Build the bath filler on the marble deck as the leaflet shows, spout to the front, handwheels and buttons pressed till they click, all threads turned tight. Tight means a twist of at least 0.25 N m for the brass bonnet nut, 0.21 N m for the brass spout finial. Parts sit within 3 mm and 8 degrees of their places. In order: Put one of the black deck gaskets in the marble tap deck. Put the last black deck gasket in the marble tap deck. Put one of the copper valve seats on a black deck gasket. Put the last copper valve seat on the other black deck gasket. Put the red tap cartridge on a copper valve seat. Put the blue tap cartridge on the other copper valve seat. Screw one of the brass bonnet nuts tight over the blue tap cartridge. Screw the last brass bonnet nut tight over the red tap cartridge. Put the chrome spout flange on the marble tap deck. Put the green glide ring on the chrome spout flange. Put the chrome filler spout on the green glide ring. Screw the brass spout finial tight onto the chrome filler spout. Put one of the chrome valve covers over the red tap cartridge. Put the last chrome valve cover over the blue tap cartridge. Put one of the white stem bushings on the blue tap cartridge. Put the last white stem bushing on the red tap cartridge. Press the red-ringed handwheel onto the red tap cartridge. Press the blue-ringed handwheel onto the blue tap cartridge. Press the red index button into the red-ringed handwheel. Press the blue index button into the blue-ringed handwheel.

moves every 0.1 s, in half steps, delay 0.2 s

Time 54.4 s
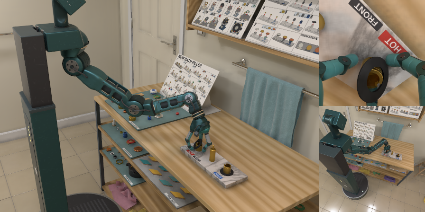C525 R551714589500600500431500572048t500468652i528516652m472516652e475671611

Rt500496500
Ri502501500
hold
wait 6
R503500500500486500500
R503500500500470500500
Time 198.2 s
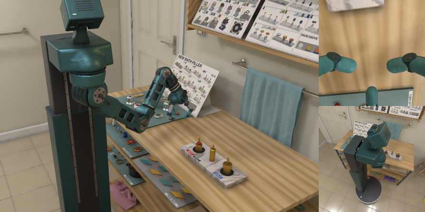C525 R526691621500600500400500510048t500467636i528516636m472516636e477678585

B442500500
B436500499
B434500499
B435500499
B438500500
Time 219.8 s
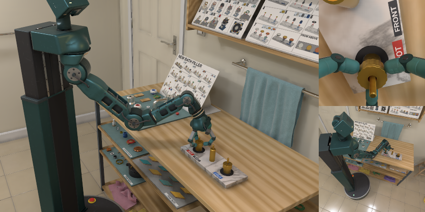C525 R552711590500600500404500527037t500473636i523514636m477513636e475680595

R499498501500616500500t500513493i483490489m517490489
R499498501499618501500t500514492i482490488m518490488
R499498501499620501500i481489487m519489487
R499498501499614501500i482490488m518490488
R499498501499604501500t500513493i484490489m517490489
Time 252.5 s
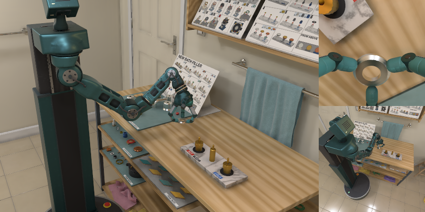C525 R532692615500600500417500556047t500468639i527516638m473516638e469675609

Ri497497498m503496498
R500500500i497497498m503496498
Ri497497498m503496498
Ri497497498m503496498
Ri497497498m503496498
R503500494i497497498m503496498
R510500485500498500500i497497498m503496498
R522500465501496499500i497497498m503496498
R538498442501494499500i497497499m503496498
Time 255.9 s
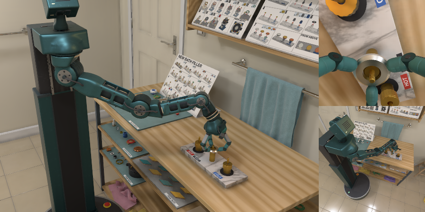C525 R565704568500600500407500537046t500468639i527516638m473516638e483657580

R500546500i498497499m503496498
R500532500i498497499m503496498
R499518501t500502499i498498499m502498499
R500504500t500501500i500499500m500499500
R500498500t500499501i501500501m499500501
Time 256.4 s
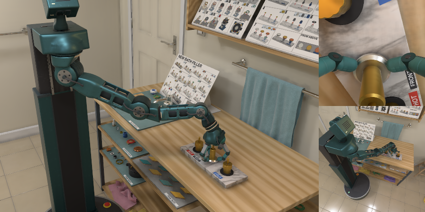C525 R565716568500600500407500537046t500468639i527516638m473516638e483658580

R500496500i502501503m498501503
Rt500498503
Rt500498502i502501502m498501502
Rt500498501m498501501
Rt500499499i501501500
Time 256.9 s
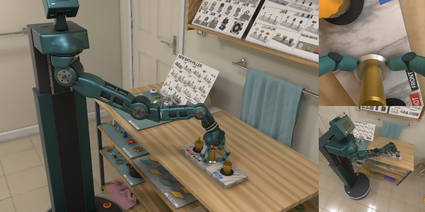C525 R565716568500600500407500536051t500466641i530517641m471517641e482658580

hold
Rt500499500
hold
R499500499
hold
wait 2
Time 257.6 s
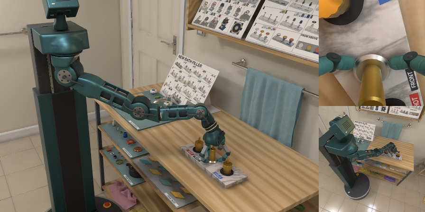C525 R565717568500600500407500537054t500465641i531518641m470518641e482658580

R499484499t500504496i496498495m503498495
R499464499
R500436497t500503497i500500501m499500500
R499418499t500504499i495497499m505497499
R499408499t500498501i499500499m501499499
R500414500t500501501i496498498m504498498
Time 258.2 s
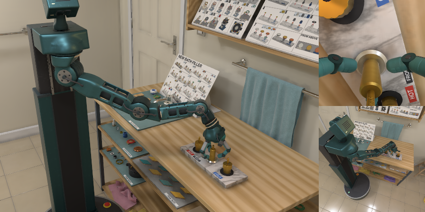C525 R564710567500600500407500536047t500468637i528516637m472516638e482658580

R500438500t500499499i501501499m499501499
R500462500
R499482499t500500499
hold
hold
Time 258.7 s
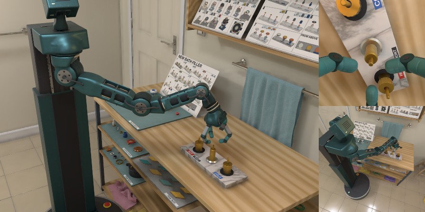C525 R564692567500600500407500537044t500469637i526515637m474515637e485653580

hold
B496500500
B483500500
B467500500
B454500499
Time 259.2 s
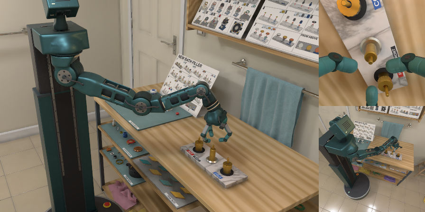C525 R564691567500600500407500537045t500469637i527515637m473515637e485653580

B450500499
B454500499
B466500500
B483500500
B496500504
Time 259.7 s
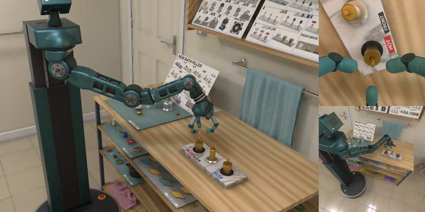C525 R551690588500600499407501537045t500469637i527515637m473516637e474653598

B501500512
R503502497 B501500523
R500498506 B500500533
B500500543
B500500551
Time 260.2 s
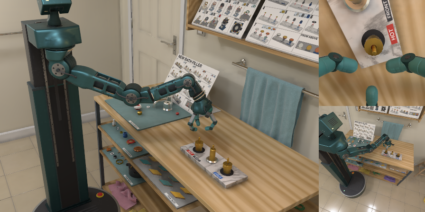C525 R552691595500600500406500533045t500469637i527515637m473516637e472653604

R500502500 B500500559
B500500566
R500500503 B500500572
B500500577
R500498503 B500500580
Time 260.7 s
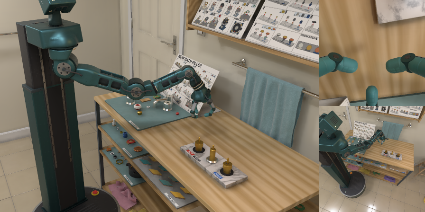C525 R555691631500600500401500513045t500469637i527515637m473516637e475653622

B500500583
B500500585
B500500585
B500500585
B500500583
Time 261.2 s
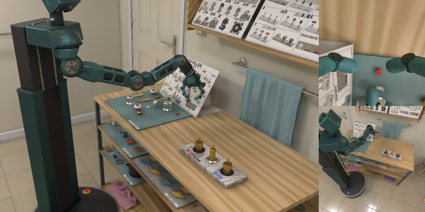C525 R546691682500600500401500484045t500469637i527515637m473516637e472652649

B500500579
B500500575
B500500569
B500500563
B500500555
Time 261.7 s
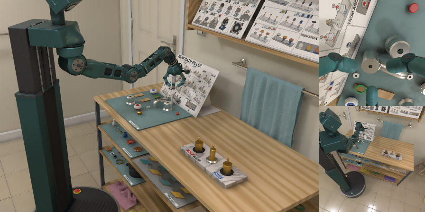C525 R523691726500600500410500456045t500469637i527515637m473516637e462652674

R501500499 B500500546
B500500537
R503500497 B500500528
B500500518
B500500508
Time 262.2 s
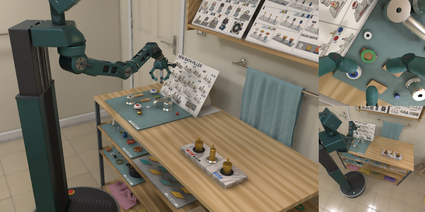C525 R504691749500600500419500441045t500469637i527515637m473516637e451652688

R502500496
hold
hold
hold
hold
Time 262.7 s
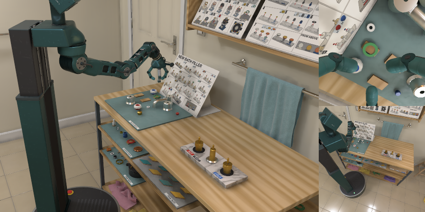C525 R502691751500600500420500440045t500469637i527515637m473516637e450653690

R497514503
R494530506500498500500
R490552510
R487562512500496500500
R488552511
R493532507
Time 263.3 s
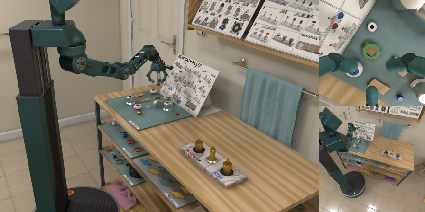C525 R501698752500600500421500439045t500469637i527515637m473516637e449654690

R497514503
hold
hold
R500512500
R501528499
R502548496500498500500
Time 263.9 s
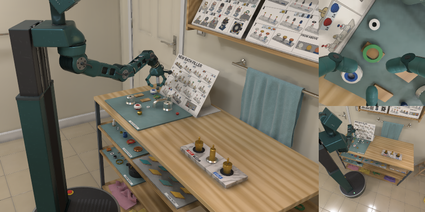C525 R499705754500600500422500438045t500469637i527515637m473516637e447657690

R502560496
R500556497
R500542500
R500526500
R500518500
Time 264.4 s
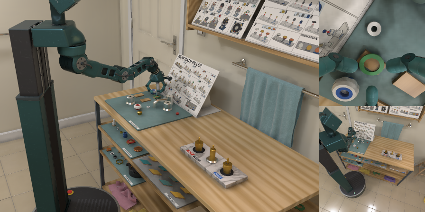C525 R499716753500600500422500437045t500469637i527515637m473516637e447659689

hold
hold
hold
R500500500t500501500i497499500m503498500
Rt500507500i493496500m508496500
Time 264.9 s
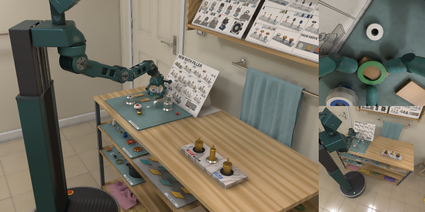C525 R499720753500600500422500437045t500469637i527515637m473516637e447658689

Rt500506500i496497500m505497500
Rt500501500i495497500m505497500
Rt500501498i499500499m501499499
Rt500503498i497498498m504498498
Rt500505497i496498497m505497497
hold
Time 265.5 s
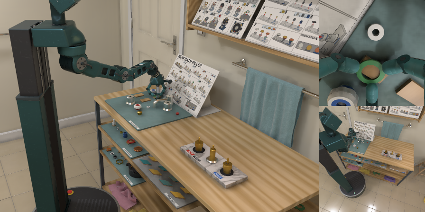C525 R500720753500600500422500437036t500471637i522512637m479512637e447658689

Rt500506497i495497497m505497497
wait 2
R499494499
R499484499
R500466500
R500450500500502500500
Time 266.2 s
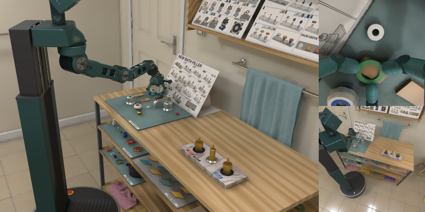C525 R499720753500600500422500437035t500472637i521512636m479512636e447658689

R500430500
R500416500500502500500
R501410499500502500500
R502418496
R502440493
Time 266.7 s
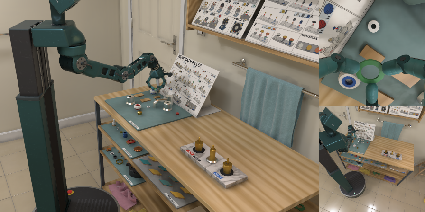C525 R499706753500600500421500438035t500472637i521512636m479512636e447658689

R503466492
R503486494
hold
hold
hold
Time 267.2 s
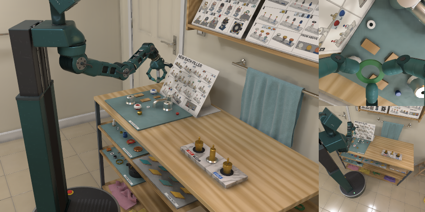C525 R500692752500600500421500439035t500472637i521512636m479512636e448654690

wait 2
B500500496
Rt500505498i495496498m505496497 B500500487
Ri495496498m505496497 B500500476
Ri495496497m505496497 B500500465
R503500497i495496497m505496497 B500500456
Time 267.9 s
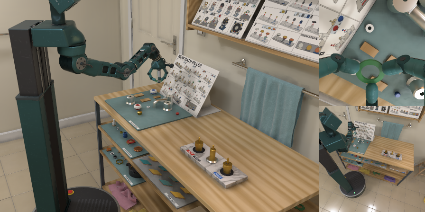C525 R503692749500600500420500440035t500472637i521512636m479512636e449654689

Ri495496497m505496497 B500500447
Ri495496497m505496497 B500500440
R500498497i495496497m505496497 B500500434
Ri495496497m505496497 B500500428
R500500497500502500500i495496497m505496497 B500500422
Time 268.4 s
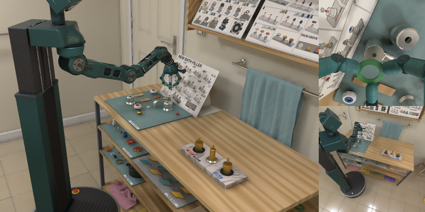C525 R523692725500600500410500456035t500472637i521512636m479512636e459654677

Ri495495497m505496497 B500500418
Ri495495497m505496497 B500500416
Ri495495497m505496497 B500500415
Ri495495497m505496497 B500500414
Ri495495497m505496497 B500500416
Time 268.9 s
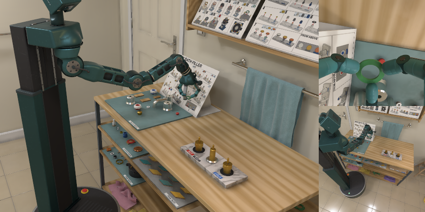C525 R545692681500600500401500484035t500472637i521512636m479512636e470654654

Ri495495497m505496497 B500500419
Ri495495497m505495497 B500500422
Ri495495497m505495497 B500500427
Ri495495497m505495497 B500500434
Ri495495497m505495497 B500500441
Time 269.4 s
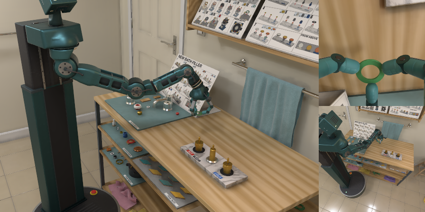C525 R554692631500600500401500513035t500472637i521512636m479512636e474654627

Ri495495497m505495497 B500500448
Ri495495497m505495497 B500500456
R500500503i495495497m505495497 B500500466
Ri495495497m505495497 B500500476
Ri495495497m505495497 B500500486
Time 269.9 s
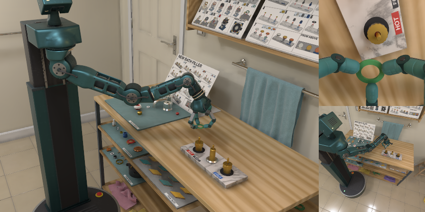C525 R552692598500600500405500532035t500472637i521512636m479512637e472654608

R501500504500498500500i495495496m505495496 B503500495
Ri495495496m505495496 B514500499
Ri495495496m505495496 B530500500
Ri495495497m505495497 B544500500
Ri495495497m505495497 B550500500
